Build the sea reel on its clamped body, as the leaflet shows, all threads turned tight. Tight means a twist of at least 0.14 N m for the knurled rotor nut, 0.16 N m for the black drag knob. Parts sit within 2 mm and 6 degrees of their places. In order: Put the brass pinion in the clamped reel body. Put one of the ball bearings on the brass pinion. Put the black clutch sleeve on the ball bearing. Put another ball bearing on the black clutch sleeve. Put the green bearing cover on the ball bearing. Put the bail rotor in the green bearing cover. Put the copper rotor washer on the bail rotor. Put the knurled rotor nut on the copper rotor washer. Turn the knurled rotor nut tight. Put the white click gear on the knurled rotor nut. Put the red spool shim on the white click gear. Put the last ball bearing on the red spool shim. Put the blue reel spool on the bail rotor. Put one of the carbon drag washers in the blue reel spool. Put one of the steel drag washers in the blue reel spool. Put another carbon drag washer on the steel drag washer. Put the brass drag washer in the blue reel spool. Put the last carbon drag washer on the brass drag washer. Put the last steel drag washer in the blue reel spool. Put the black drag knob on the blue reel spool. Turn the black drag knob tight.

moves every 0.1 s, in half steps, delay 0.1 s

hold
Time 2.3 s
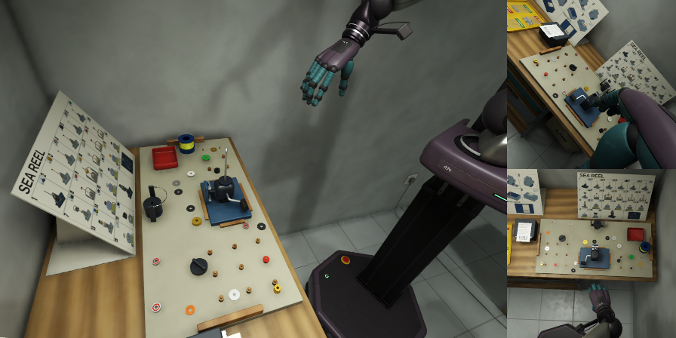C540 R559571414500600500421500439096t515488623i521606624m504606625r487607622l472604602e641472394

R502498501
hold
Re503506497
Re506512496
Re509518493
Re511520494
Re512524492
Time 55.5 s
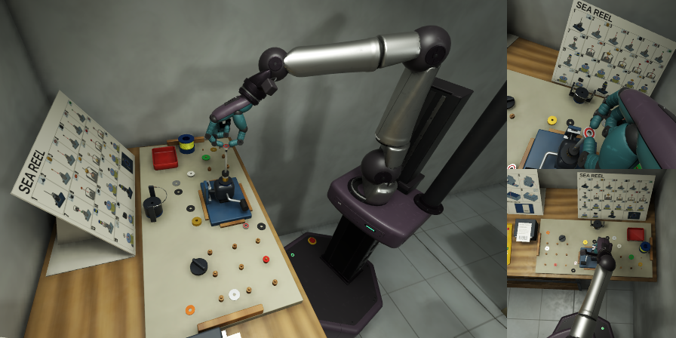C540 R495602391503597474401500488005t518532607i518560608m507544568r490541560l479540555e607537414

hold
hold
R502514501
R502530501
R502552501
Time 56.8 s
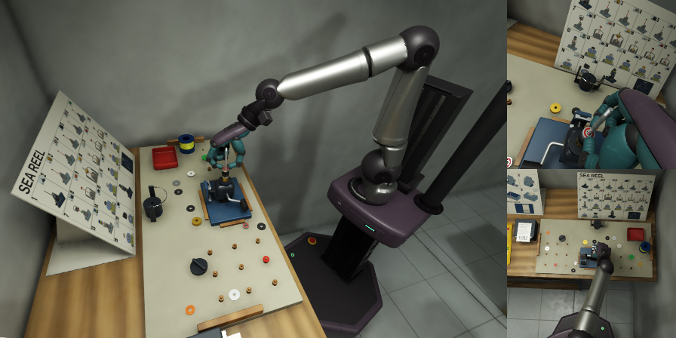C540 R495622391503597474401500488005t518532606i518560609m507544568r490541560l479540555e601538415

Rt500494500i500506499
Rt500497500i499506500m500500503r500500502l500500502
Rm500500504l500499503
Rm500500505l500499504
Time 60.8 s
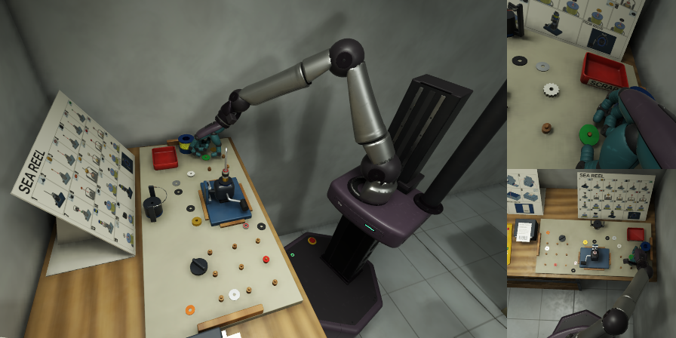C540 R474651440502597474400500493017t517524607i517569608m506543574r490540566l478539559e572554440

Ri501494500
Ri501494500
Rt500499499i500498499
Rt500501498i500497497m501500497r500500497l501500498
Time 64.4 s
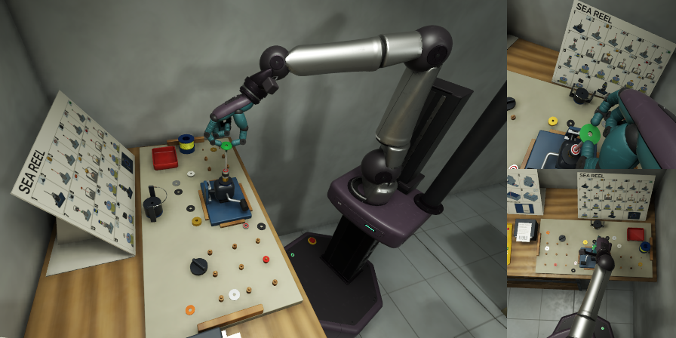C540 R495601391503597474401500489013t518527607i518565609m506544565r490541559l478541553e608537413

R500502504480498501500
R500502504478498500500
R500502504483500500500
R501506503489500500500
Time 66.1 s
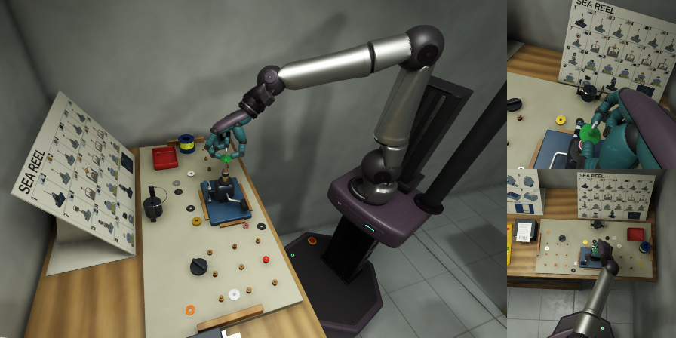C540 R495613391503593462401499488013t518527607i518565609m506544565r490541559l478541553e604537415

R502552501t500502498i500496498
R502534501t500501500i500499500
Rt500499500i500501500
Rt499496500i500503500
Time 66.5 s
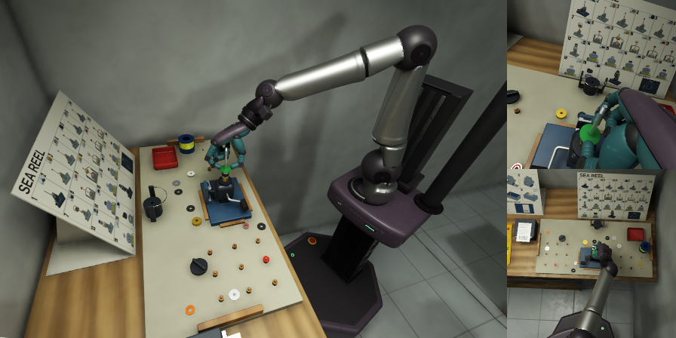C540 R495621391503593462401499488013t518527607i517565609m506544565r490541559l478541553e601538416

Rt499494501i499506500
Rt499497500m500499504r500500502l500499502
Rt500499499i500503499m500500506r500500504l501498503
Ri500501499m500499507l501498503
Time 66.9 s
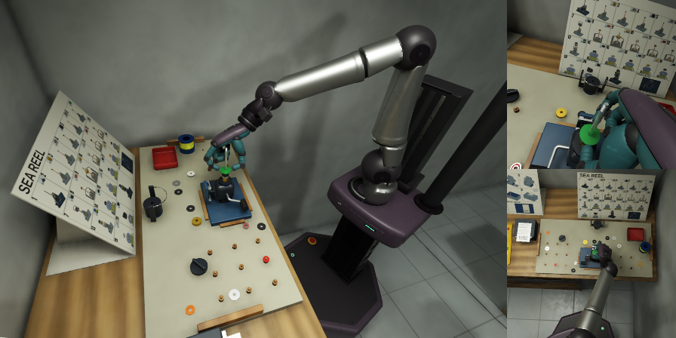C540 R495621391503593462401499488020t517522608i517570609m506544567r490541560l478540554e600538416

Rm500500505r500500503l501499503
Rm500500503r500500502
Rm500500502r500500502l500500502
Rm500500501r500500502
Rl500500501
Rl500501501
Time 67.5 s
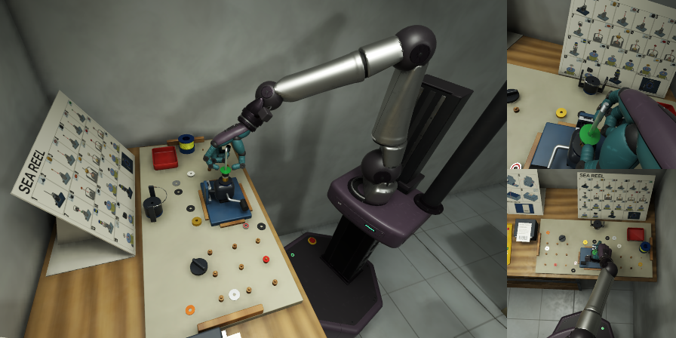C540 R495621391503593462401499488020t517522606i517571608m506543574r490541565l479539559e600538416

Rr500499501
R502494501t499496500i499506500
R502470501t498488508i498516512
R502440501t499482516i498526518
R502402501t498474516i500524514
R498378499500504500500t500479509
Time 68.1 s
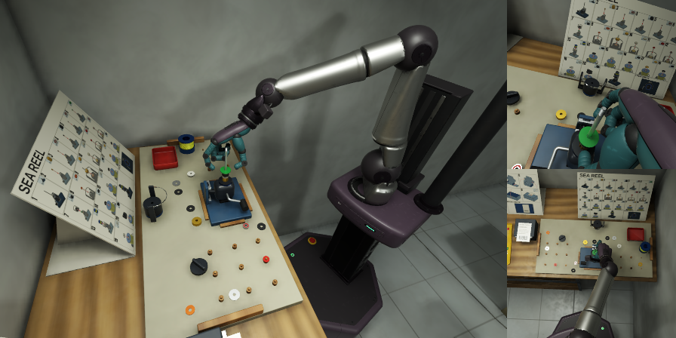C540 R495618391503593462401498488039t516512615i514588621m506543574r490540566l478539559e602538415

R484378496502516501500t501486502i501506499
R469396492504530500500t500495500
R454430486507540498500
R444460483507548498500t499500500
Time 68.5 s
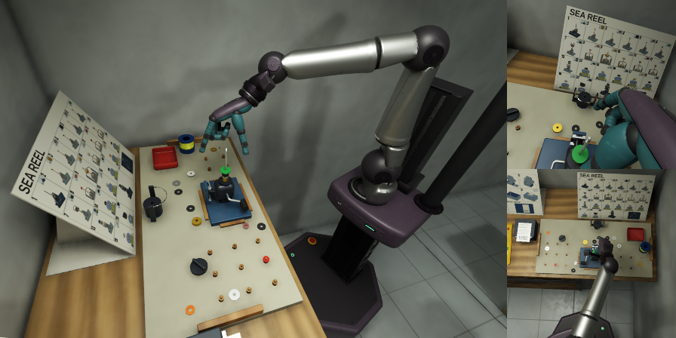C540 R492599390500593463400499497069t516490624i515604624m506543574r490540566l478539559e606537413

R438484482507552498500t500499500
R436498482506554500500
R437508480508554501500
R437516480509554499500
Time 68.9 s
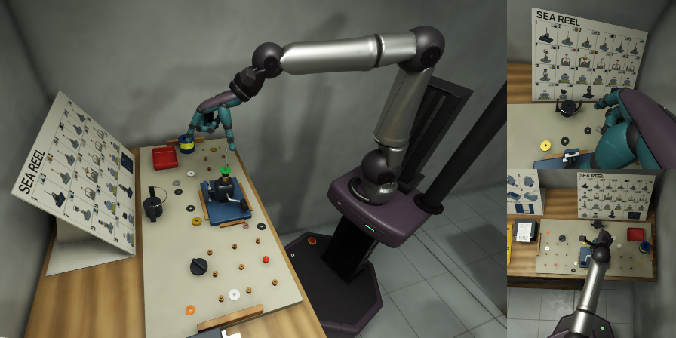C540 R482597387492595468403500524070t515489623i515604624m506543574r490540566l478539559e600538411

R437520480507554498500
R436524482507554498500e423522466
R436528482507554498500
R436530482508554497500
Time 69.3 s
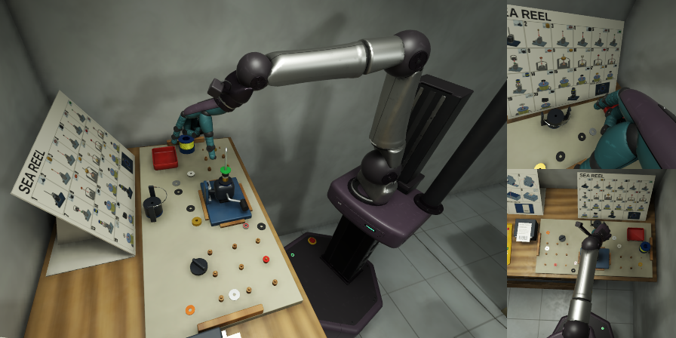C540 R472600384486596476413500550070t515489623i515604624m506543574r490540566l478539559e589541406

R436532482506554496500
R438536482506554496500
R438540482506554496500
R438544482505554493500
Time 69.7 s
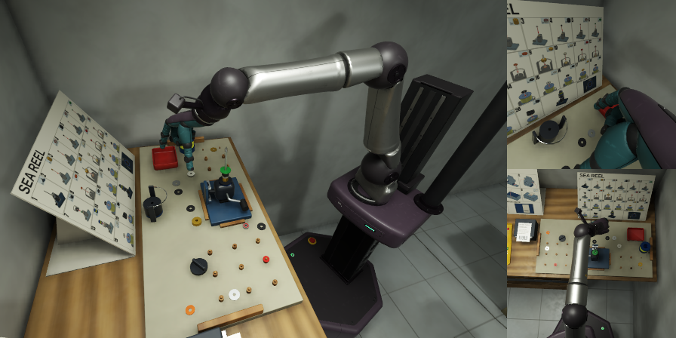C540 R462605382482597483431500573070t515489623i515604624m506543574r490540566l478539559e575548398

R436550482505554493500
R436560482505554493500
R439578481503552493500
R444594483502548494500
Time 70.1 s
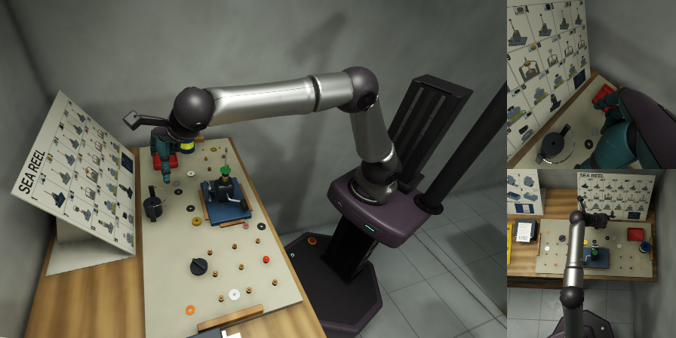C540 R452613379482598491455500589070t515489623i515604624m506543574r490540566l478539559e558563387

R459598489501536496500
R477588493
R492560499
R498532499500504500500
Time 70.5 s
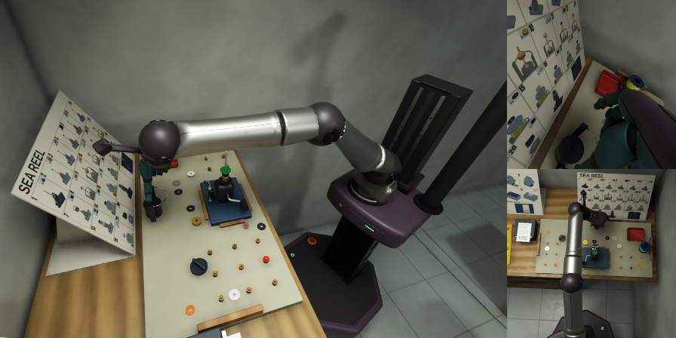C540 R445628377483598495472500596070t515489623i515604624m506543574r490540566l478539559e549576383

hold
hold
hold
hold
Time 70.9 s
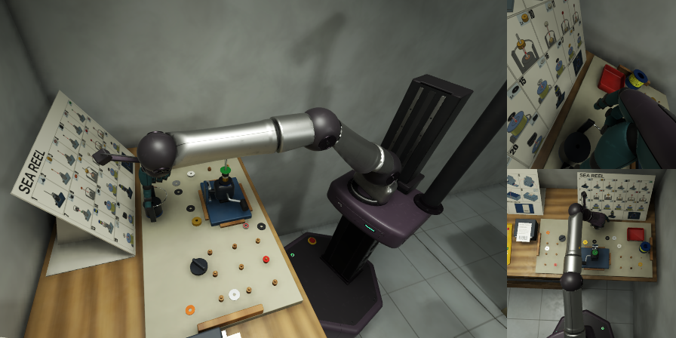C540 R445630377483599496473500596070t515489623i515604624m506543574r490540566l478539559e548577382

R506506500
R509516499500502500500
R511524500
R509528499500504500500
R506526500
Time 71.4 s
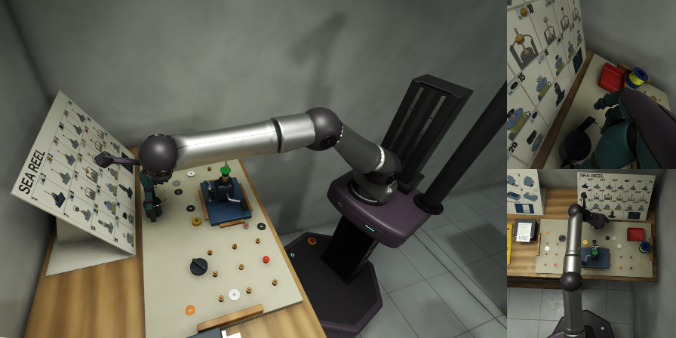C540 R446633377483599496474500597070t515489623i515604624m506543574r490540566l478539559e549577382

R504522501t500506501i500492501
R504514501i500491501
R504508501t500506501i500492501
Rt500501500i500494500
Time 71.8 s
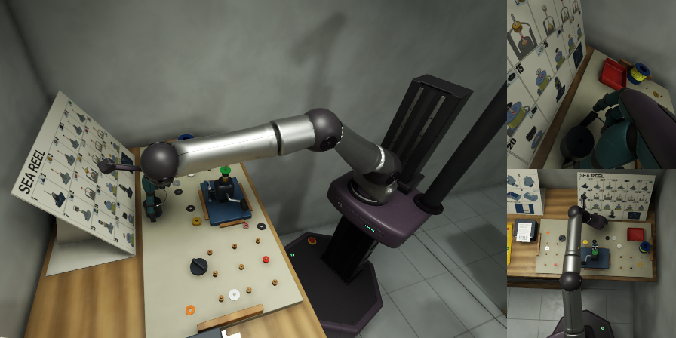C540 R446636377483599496475500597061t515493624i515596625m506543574r490540566l478539559e548577381

Rt500498500i500494499
Rt499500500i499498500
Rt500507502i500495501m500500499r500500499l501500499
Rt500514503i500490502m500500497r500500497l501500497
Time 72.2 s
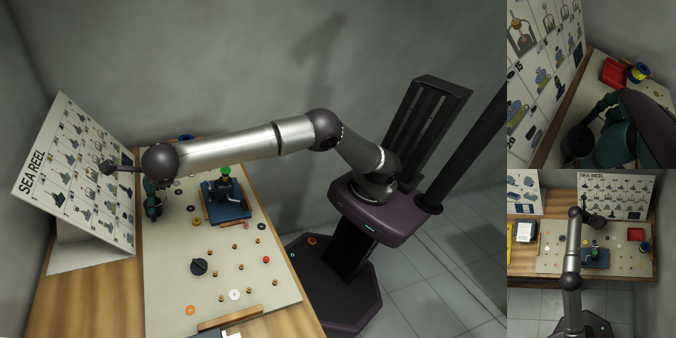C540 R447637377484599496475500597059t515494625i515592625m506543574r490540566l478539559e548577381

Rt500516502i501484501
Rt500514501i501484500m500500497r500500497
Rt500513501m500500497r500500497l500500498
R502496501t500511501m500500497l501500498
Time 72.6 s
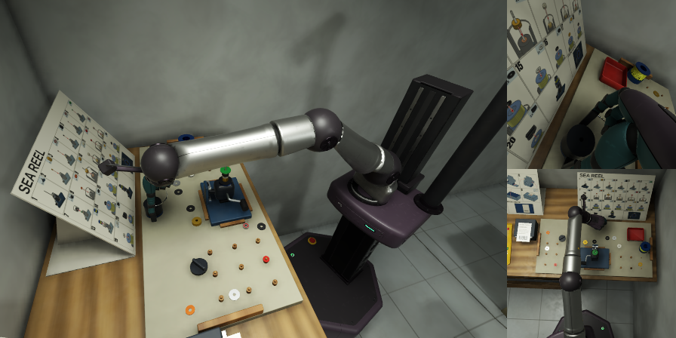C540 R447637377483599496475500597054t515498625i515591626m506543570r490540563l479539557e548577381

R502478501t500512501m500500497r500500497l500501498
R504454501500496500500m500500497r500501497l500501498
R509426504500486500500
R519410507500472500500i500486500m500500497r500501497l500501498
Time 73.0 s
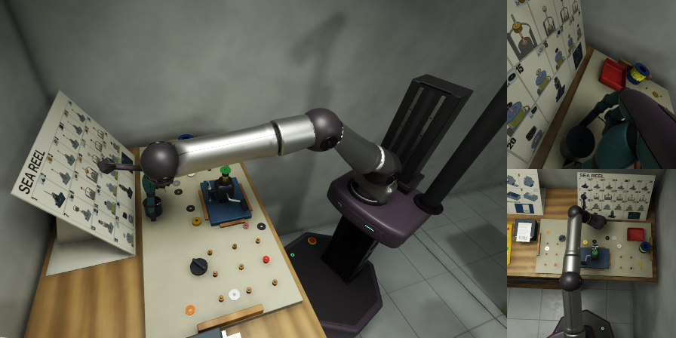C540 R447634377483599496475500597054t515497625i515590626m506543567r490540560l479540554e549577381

R525412508499460502500
R531422510499452502500e562414545
R532434510500450500500m500501498r500501499l500501498
R532442510500448500500
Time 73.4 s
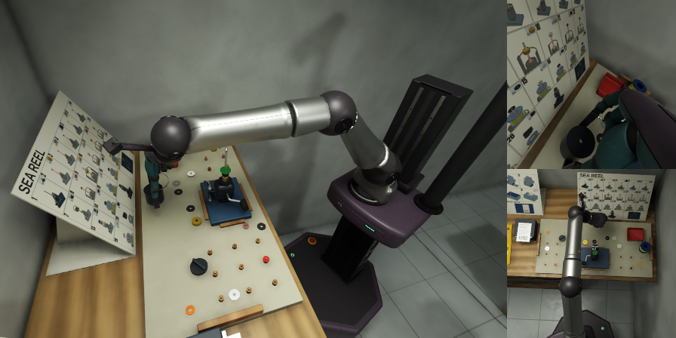C540 R450620378484598492455500590055t515497625i515589626m506543564r490541557l478541552e558563388

R531448508500448500500
R531452508499446502500t501514502m500501500r499502499
R531454508499446502500
R532456510499448502500
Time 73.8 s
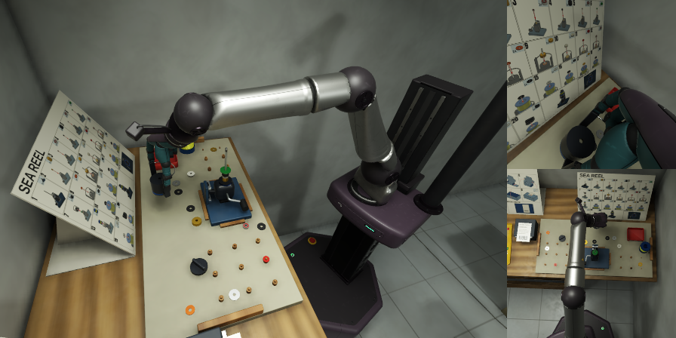C540 R455613379487598488432500574055t515497625i515589626m506545563r490543556l478542550e567553395

R533458509500448500500
R533458509500448500500
R531460508500448500500
R531460510499448502500
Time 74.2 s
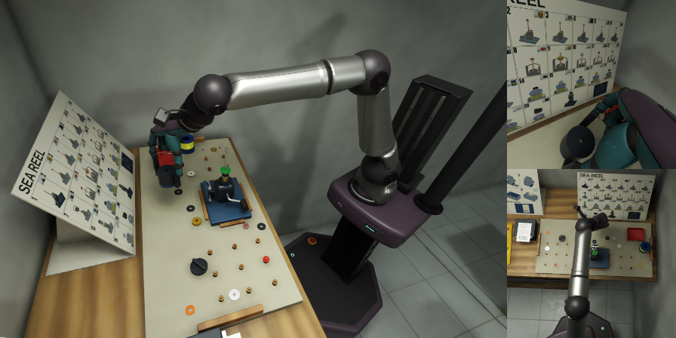C540 R459607380490598485416500555055t515497625i515590626m506545563r490543556l478542550e573549401

R531462510499448502500
R531462510499448502500
R531464510500448500500
R531464510500446500500
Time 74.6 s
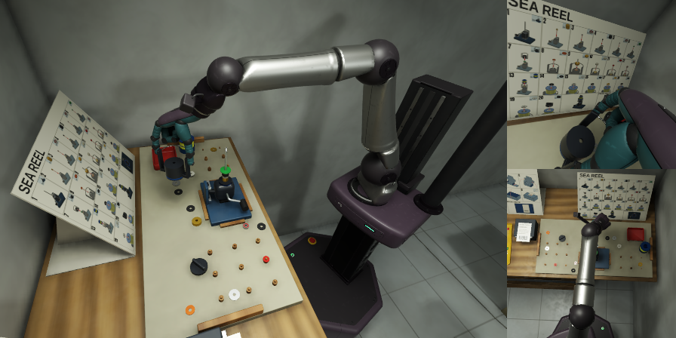C540 R464601381495598483404500526055t516497625i515590626m506545563r490543556l478542550e580544410

R531466508500446500500t499514501i501486500
R531466508499446502500
R531466508499448502500
R531466508500448500500
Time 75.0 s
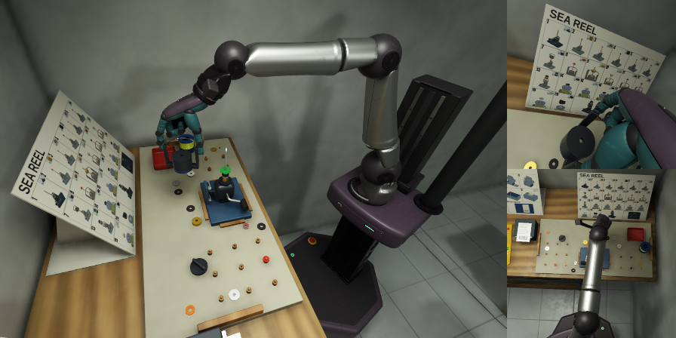C540 R468597382499598483400500502055t515497625i515590626m506545563r490543556l478542550e582543415

R531466510500448500500
R531466508498446499500
R531468508498446499500
R531470508498446499500e487508538
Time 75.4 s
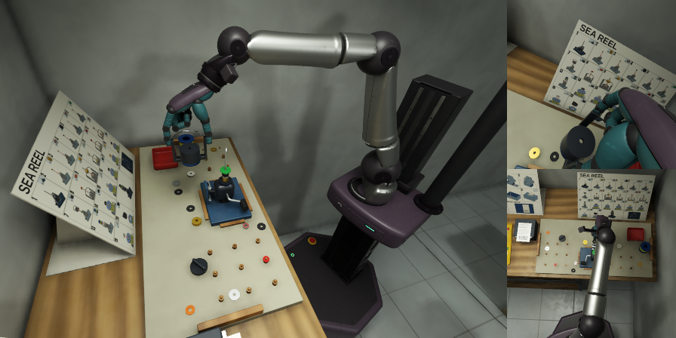C540 R473592383504598483403500474055t514497625i515590626m506545563r490543556l478542550e583543420

R531470510500448500500e486510537
R531470510500448500500
R531470508500448500500
R531472508498448499500
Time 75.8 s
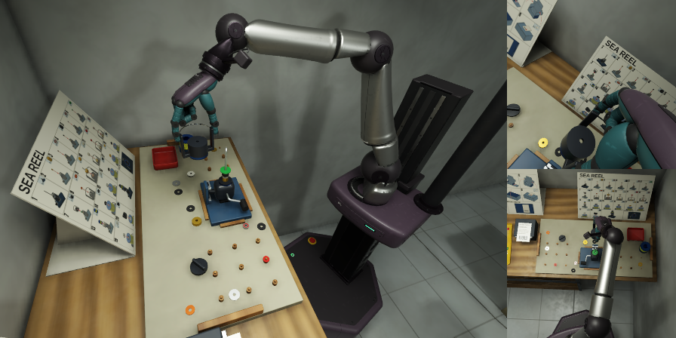C540 R478587385509598485416500445055t514497625i515590626m506545563r490543556l478542550e581545426

R532474506498446499500
R533476509498446499500t501513502
R533476509498446499500
R531480508498448499500
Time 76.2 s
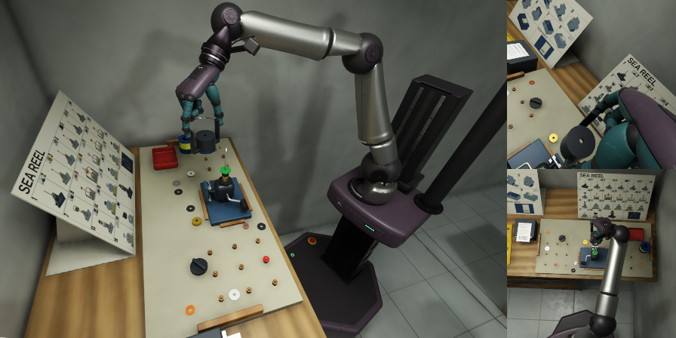C540 R482584385513598488432500426055t514497625i515590626m506545563r490543556l478542550e578547429

R531484508500448500500
R532490506500450500500
R528502505500456500500
R524512505498464499500
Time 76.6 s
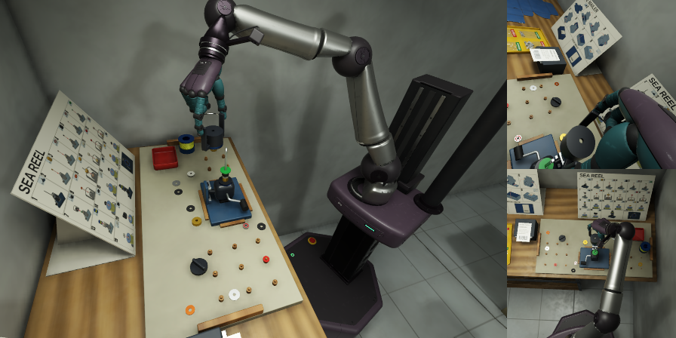C540 R487581387516598492458499409055t515497625i515590626m506545563r490543556l478542550e572551432

hold
R510508502500488500500
R506502500
hold
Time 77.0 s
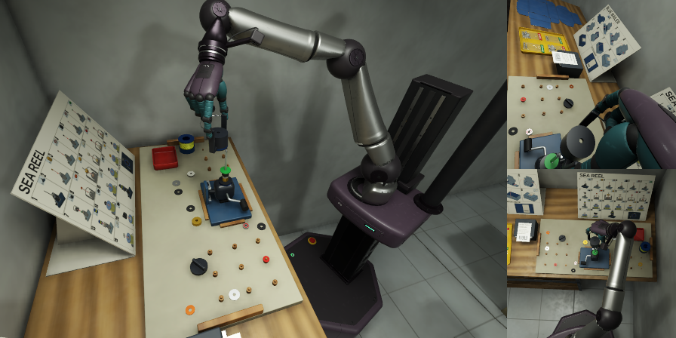C540 R489583387517598493470499405055t515497625i515590626m506545563r490543556l478542550e570552433

hold
hold
R517498511
R530502518
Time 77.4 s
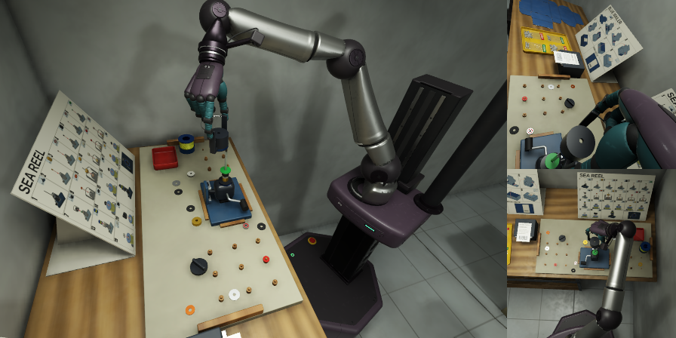C540 R490583387517598494470499405055t515497625i515590626m506545563r490543556l478542550e571552433

R533520519
R528542515
R518556509
R509558505
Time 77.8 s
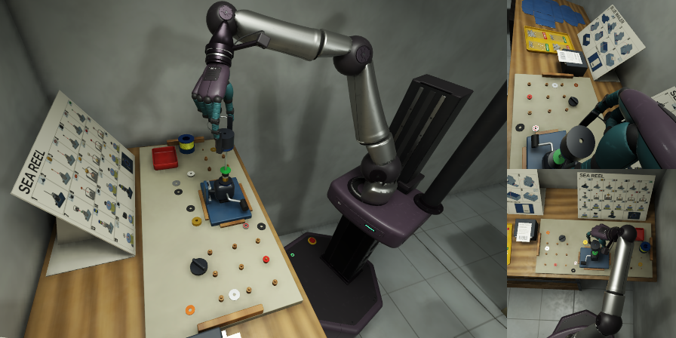C540 R494587390517598494470499405055t515497625i515590626m506545563r490543556l478542550e576549435

R505544504
R504528501
R504516501
R502510501500500500500
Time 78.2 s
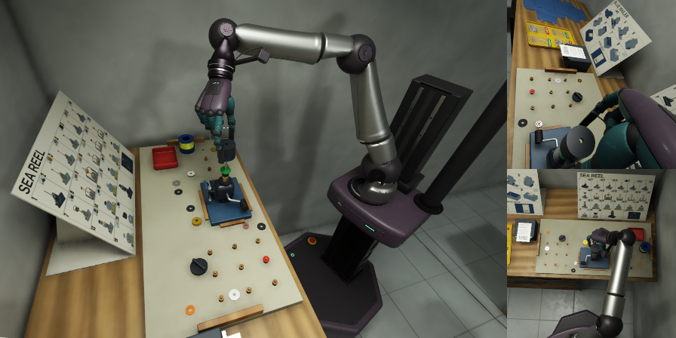C540 R494594390517598494470499405055t515497625i515590626m506545563r490543556l478542550e577549435

hold
R502504501
hold
hold
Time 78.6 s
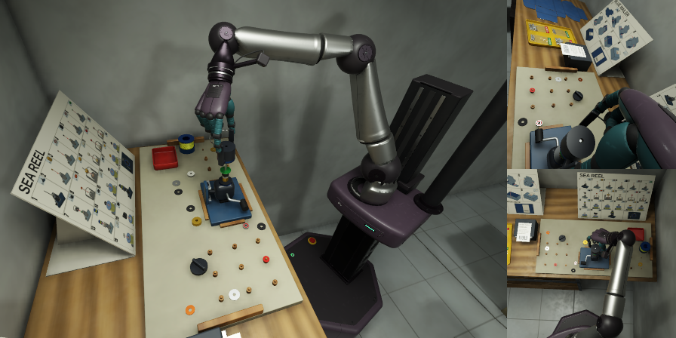C540 R494595390517598494470499405055t515497625i515590626m506545563r490543556l478542550e577549436

hold
R502508501500494500500
R503516499500486500500
R503528499500474500500
R503534499500464500500
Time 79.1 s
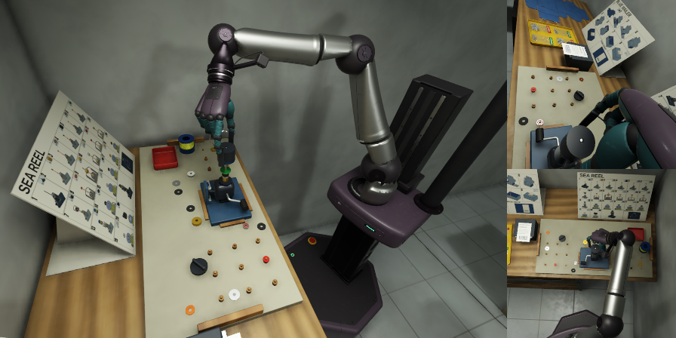C540 R494596390518598494474499403055t515497625i515590626m506545563r490543556l478542550e575551436

R503540497500458500500
R503542497500454500500
R505542498500454500500
R505540498500454500500
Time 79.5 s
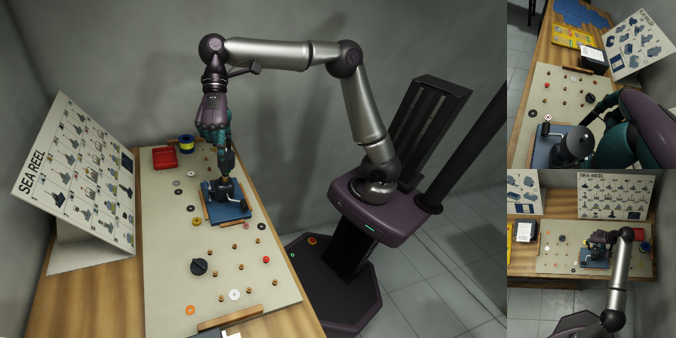C540 R494602390518598498492499400055t515497625i515590626m506545563r490543556l478542550e569554437

R504540500500454500500
R504540500500456500500
R503538499500462500500
R503532499500470500500t501510501i501490500
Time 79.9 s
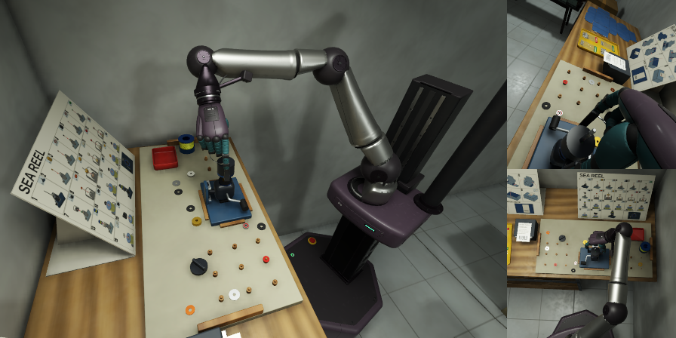C540 R495608390518598502517499401055t515497625i515590626m506545563r490543556l478542550e562560437

R503520499t500503500i500497500
Rt500499500i500501500
Rt500496500i500503500
Rt500495499i500505500
